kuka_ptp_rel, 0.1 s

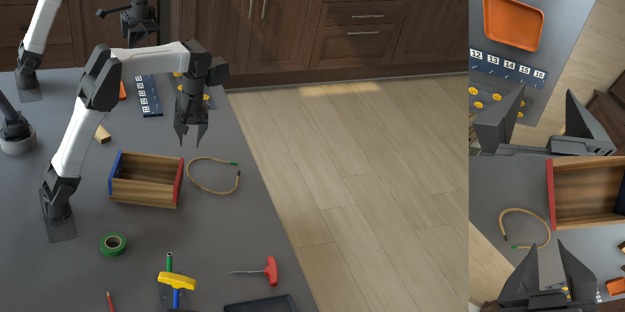R joints 10 26 71 84 90 -59, 421 -275 129, -1 0 -100, -93 36 1, 39. L joints 0 25 73 82 89 0, 397 296 125, -1 -1 -100, 0 100 -1, 75. Camera 21 -1327 1075, 34 67 -66, 92 -38 9

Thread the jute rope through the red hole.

R: PTP_REL {A1 0.43, A2 0.76, A3 -0.68, A4 -0.22, A5 -0.03, A6 -3.67}
